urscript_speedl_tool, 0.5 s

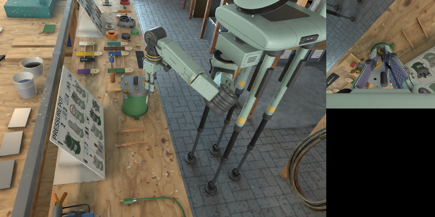R 14 694 910, 0 100 0, -51 0 -86, 15. Base. Camera 879, 7 67 73, 100 -10 0

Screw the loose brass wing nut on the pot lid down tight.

speedl(in_tool([0.000, -0.001, 0.000, 0.00, 0.00, -0.03]), a=5)
rq_move(162)
set_base([0.000, 0.000, 0.000])
